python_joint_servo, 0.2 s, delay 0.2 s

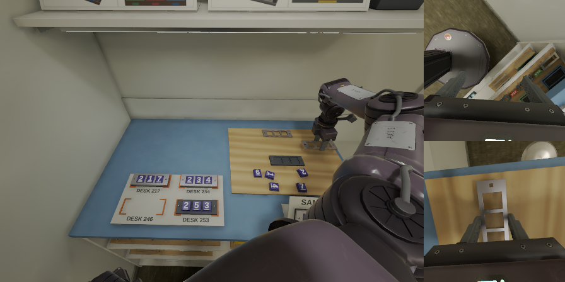R joints 89 82 -118 44 -70 8 2, 280 -774 55, -13 -17 -98, -81 59 0, 51. L joints -33 8 -19 138 -39 -106 -27, 240 121 30, 7 10 -99, 99 7 7, 110. Torso joints 709. Base. Head -34 46. Camera 119 -49 641, 57 -39 -72, -57 -82 0
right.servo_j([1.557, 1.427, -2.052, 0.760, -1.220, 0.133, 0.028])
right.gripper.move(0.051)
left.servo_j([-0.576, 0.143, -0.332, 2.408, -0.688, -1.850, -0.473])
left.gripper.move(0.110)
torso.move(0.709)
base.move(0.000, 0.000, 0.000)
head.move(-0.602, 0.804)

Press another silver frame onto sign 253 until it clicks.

right.servo_j([1.640, 1.619, -1.932, 1.283, -1.357, -0.126, 0.311])
right.gripper.move(0.041)
left.servo_j([-0.575, 0.142, -0.332, 2.407, -0.688, -1.851, -0.475])
